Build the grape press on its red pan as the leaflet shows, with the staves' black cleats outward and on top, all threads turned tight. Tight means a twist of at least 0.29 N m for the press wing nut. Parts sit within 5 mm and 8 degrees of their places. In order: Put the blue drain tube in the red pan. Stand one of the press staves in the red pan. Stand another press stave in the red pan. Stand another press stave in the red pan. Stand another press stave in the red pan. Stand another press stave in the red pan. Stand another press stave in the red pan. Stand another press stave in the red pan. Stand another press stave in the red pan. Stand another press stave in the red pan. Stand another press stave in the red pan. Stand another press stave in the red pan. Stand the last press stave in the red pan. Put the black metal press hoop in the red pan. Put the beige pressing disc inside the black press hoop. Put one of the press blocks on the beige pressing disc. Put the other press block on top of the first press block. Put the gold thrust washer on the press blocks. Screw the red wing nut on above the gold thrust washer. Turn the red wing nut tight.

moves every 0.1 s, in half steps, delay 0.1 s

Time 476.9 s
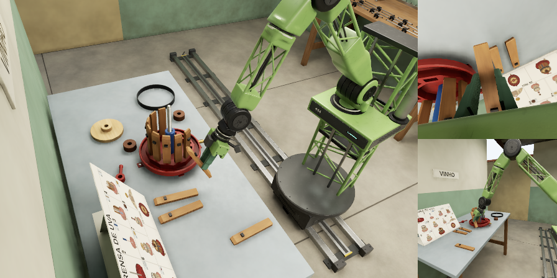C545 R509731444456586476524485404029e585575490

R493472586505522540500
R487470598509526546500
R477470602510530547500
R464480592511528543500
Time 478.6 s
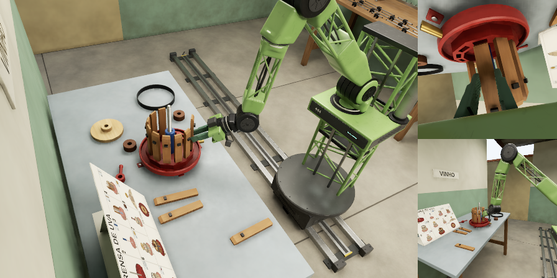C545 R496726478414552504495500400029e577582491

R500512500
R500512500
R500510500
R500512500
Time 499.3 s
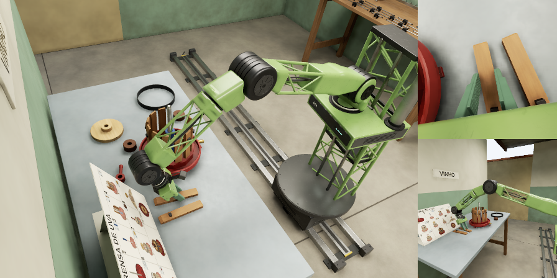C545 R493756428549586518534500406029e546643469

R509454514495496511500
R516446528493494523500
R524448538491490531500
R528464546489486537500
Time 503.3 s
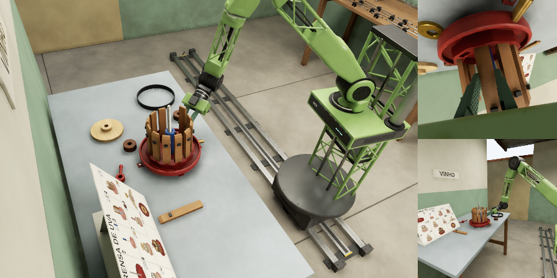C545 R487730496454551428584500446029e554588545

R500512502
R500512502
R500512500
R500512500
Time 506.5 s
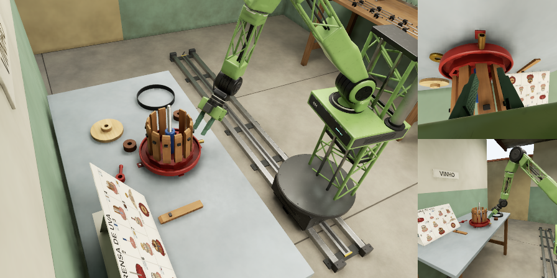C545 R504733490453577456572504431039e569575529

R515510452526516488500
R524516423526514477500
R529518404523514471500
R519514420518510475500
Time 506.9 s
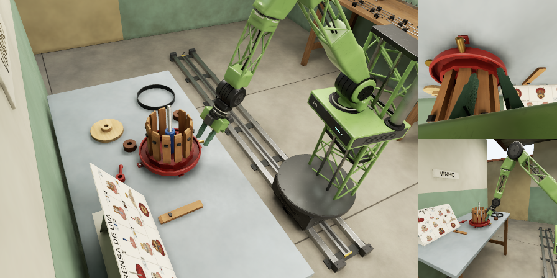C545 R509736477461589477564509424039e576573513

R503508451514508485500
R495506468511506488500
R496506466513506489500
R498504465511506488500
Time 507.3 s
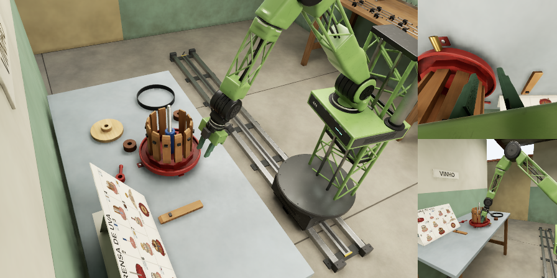C545 R510738466471595489561509421039e578576501

R494508455512506484500
R487510433518508475500
R481512413522510468500
R478514409521510464500
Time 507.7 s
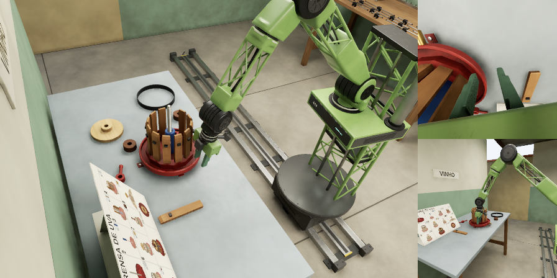C545 R508739453486599502558510419039e577582491

R475514414519510461500
R472514417517508463500
R474512420515508462500
R476510427515510464500
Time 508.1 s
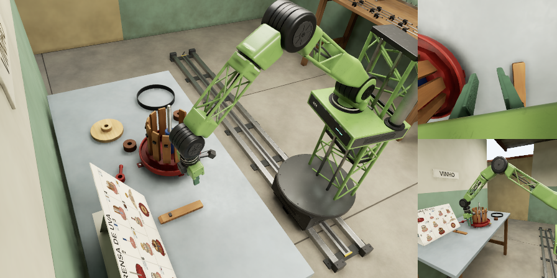C545 R502742434514598516554506416039e567602476

R479510433514508466500
R482508438514508468500
R485510443513508470500
R487516452512506474500
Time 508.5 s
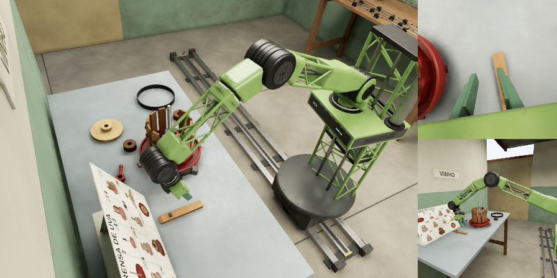C545 R498743419539589524549502413039e557628465

R489518458512504476500
R496522474508504481500
R504524493505502489500
R505510503503500495500
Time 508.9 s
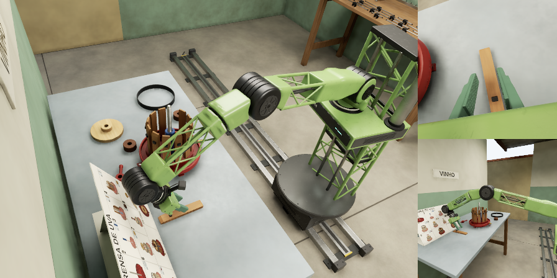C545 R497747411553580529547500412039e550654458

R500506500
hold
hold
hold
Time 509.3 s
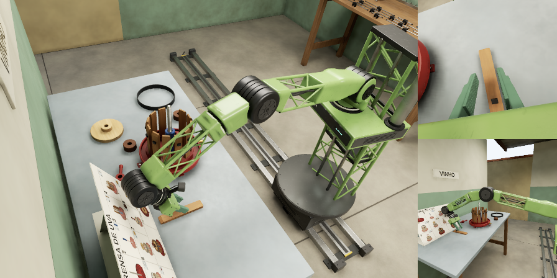C545 R497748412554579530547501412039e549657457

hold
R504514501498500500500
R507526504
R507530504
R508526502
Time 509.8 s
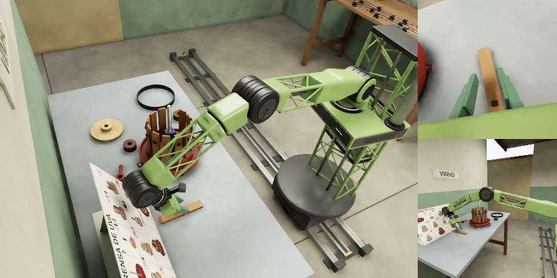C545 R498751412555579529547500412039e549657457

R506522501
R503514503
R501508502
R500504500500500502476
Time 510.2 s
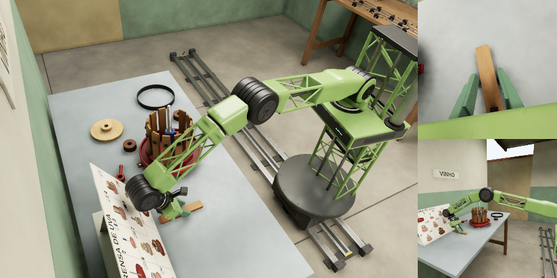C545 R499756413555579529547500412039e549658457

hold
hold
hold
hold
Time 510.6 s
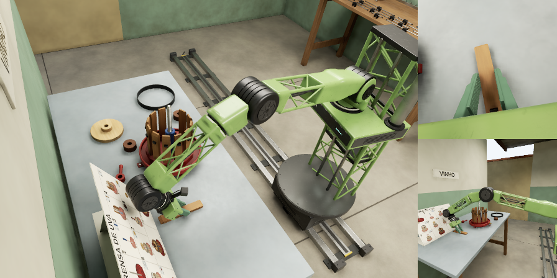C545 R499756413554579529547500412029e549658457

hold
R500496500
R500482500
R501466504498500500500
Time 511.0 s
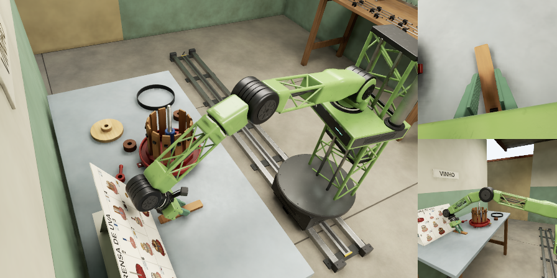C545 R499756413554579529547500412029e549658457

R508448518493496504500
R512434536488492509500
R515432549481490512500
R517448557479486511500
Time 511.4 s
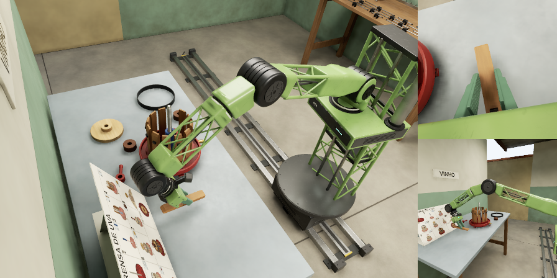C545 R501744418549583525551496414029e552642461

R518458562478486513500
R519456566475486517500
R520454571475484517500
R523452575474482516500
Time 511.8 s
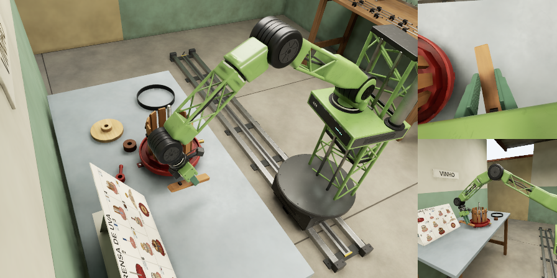C545 R505734432538592514561487421029e560614473

R526452582471482518500
R526452590469482517500
R525454594470484515500
R521460595470484515500
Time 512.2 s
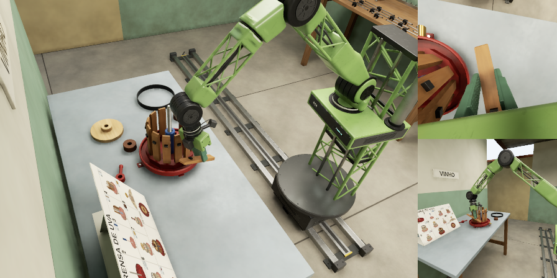C545 R511724450524597497573480434029e570589491

R518462597470482515500
R511468601470482514500
R502474603470482514500
R492480603472482516500
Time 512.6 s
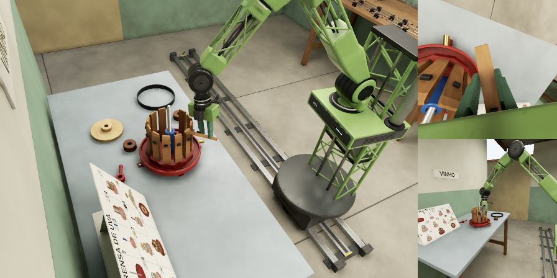C545 R514717472515596477583475450029e578572512

R481486600471484518500
R466492593471486518500
R453496587473486520500
R443502577472484522500
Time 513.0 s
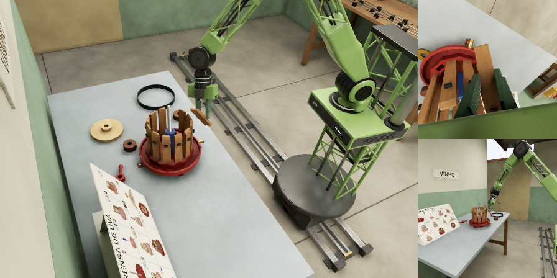C545 R509714493506590458591478465029e578567532

R432508564470484524500
R420512551467484525500
R409520530464482529500
R406526507463482528500
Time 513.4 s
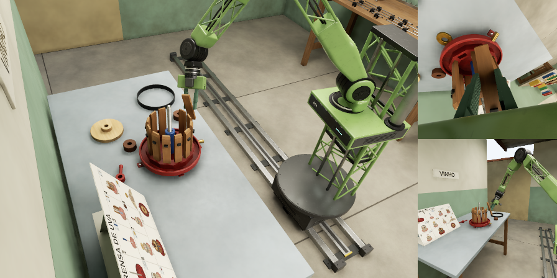C545 R493716506497579438597489480029e568573548

R424534484466484523500
R448536469474486516500
R475530467486490507500
R495522476494496501500
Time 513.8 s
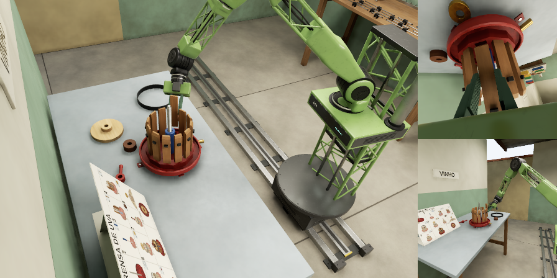C545 R478723503495563422600500493029e552589554

R505508489
hold
hold
hold
R499502498500498500500
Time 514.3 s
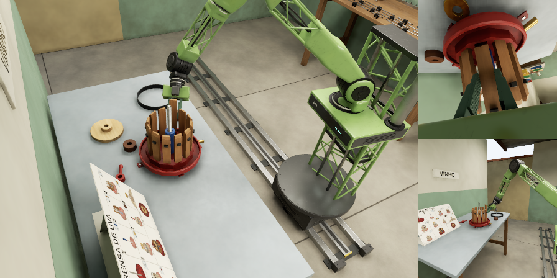C545 R478725501495561421600500494029e550593553

R497504493
R498506491
R498506489
R498508491
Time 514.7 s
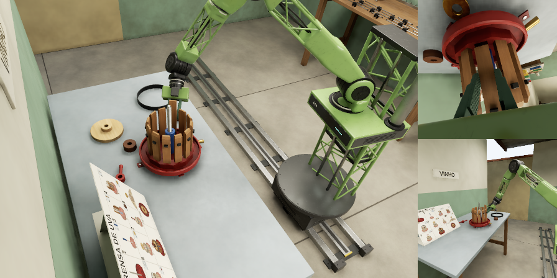C545 R478726500496561421600500495029e549594552

R499510496
R500510500
R502510500
R500512500
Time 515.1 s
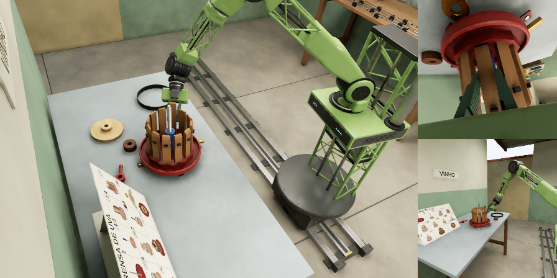C545 R478728499496561421600500495029e548595551

R500510500
R500512500
R500510500
R500512500
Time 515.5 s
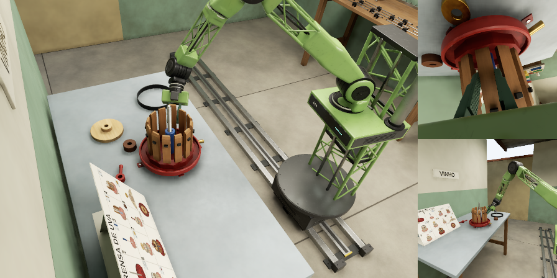C545 R478730499496561421600500495029e547597551

R500512500500498500500
R500512500
R500512500
R500510500
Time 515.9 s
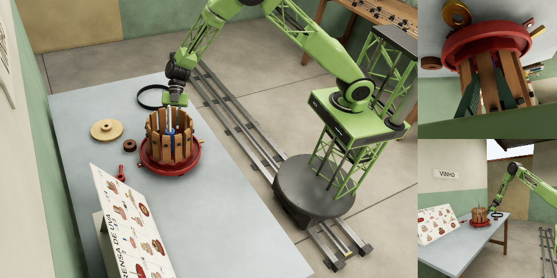C545 R478733499497561421600500496029e545598551

R500508500
hold
hold
R500500500500500500500
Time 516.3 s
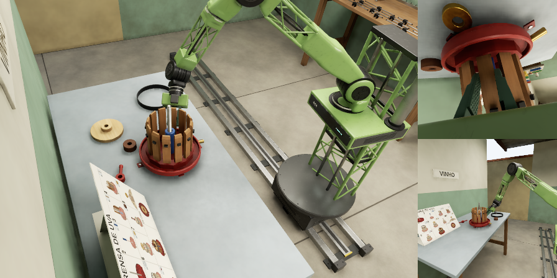C545 R478734499497561421600500496029e544599551

hold
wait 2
R500502500500500500510
R500502500500500500506
hold
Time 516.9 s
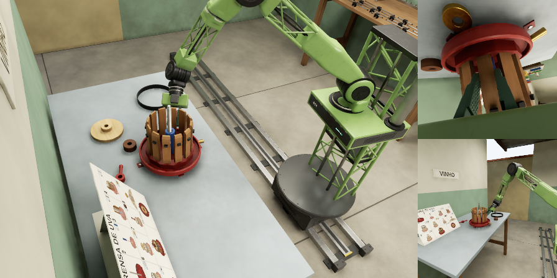C545 R478734499497561421600500496033e544599551

hold
R500500500
hold
R501496506
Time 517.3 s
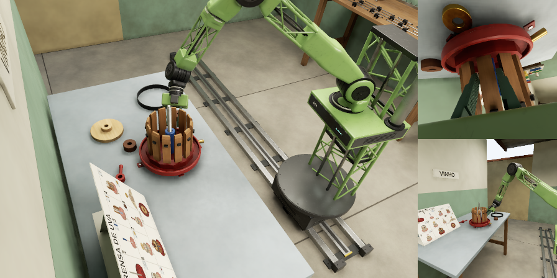C545 R478734499497561421600500496035e544600551

R502490519
R497484538503498503500
R485482564509494506500
R471486581516484512500
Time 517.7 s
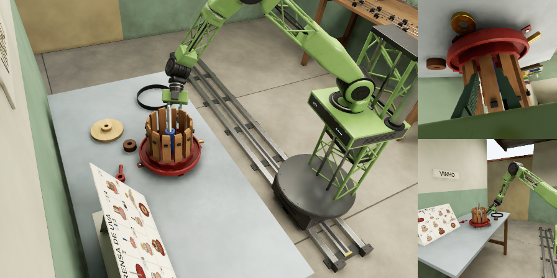C545 R477732505497562422600501497035e545598554

R459504579526468519500
R449520570534458522487
R445526567538454523500
R442524571538452523500
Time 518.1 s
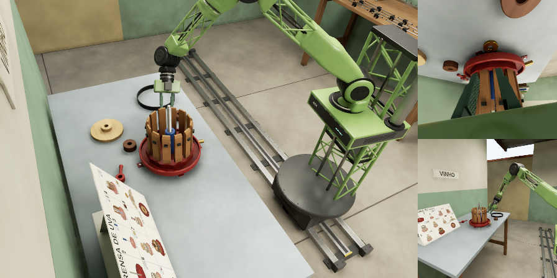C545 R468733522505577436596513523031e545599560

R441522568538452523500
R441524568538452523500
R441524568540452524500
R438522570540452524500
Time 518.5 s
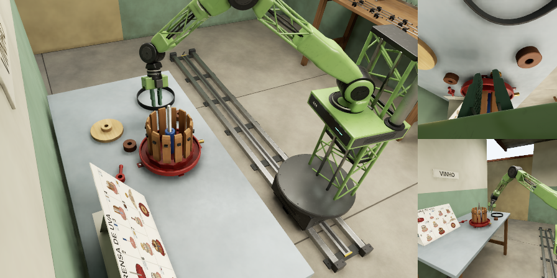C545 R455738537509592462578517560022e540606559

R436524569540452524500
R441524566536456521500
R452530555531462516500
R466536539526470510500
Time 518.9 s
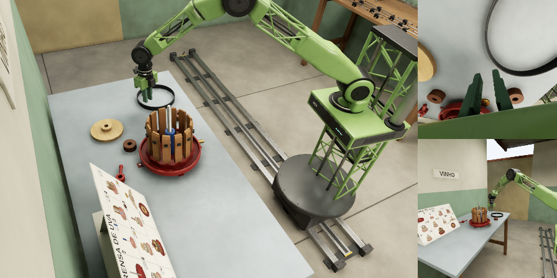C545 R442743552502600490551508586022e536612557

R487534520516484504500
R499524506506494499500
R501514502
hold
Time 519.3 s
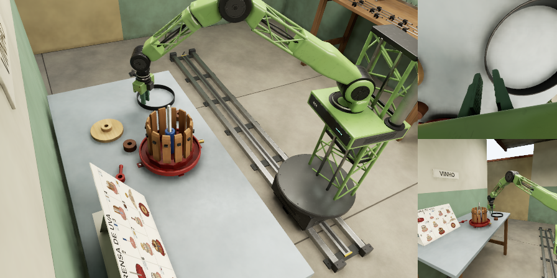C545 R439749556500600500541500591022e533617556

hold
R500500498
hold
hold
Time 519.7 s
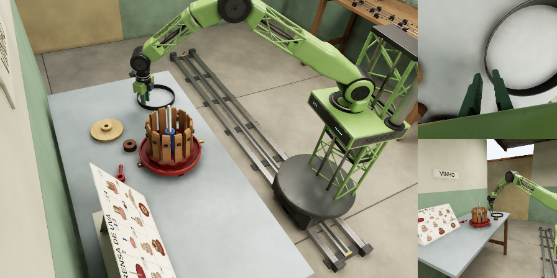C545 R440749556500600500541500591022e533617556

R498510500
R497524497
R496534499
R498532500
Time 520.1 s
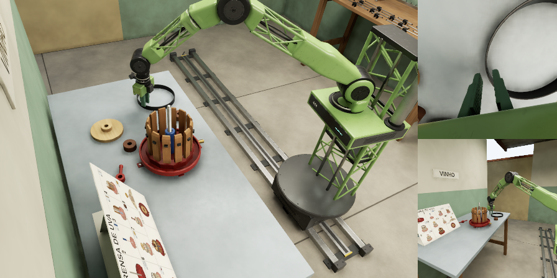C545 R439753556500600500541500591022e532619556

R500524502
R500518500
R500510500
R498504500500500502478
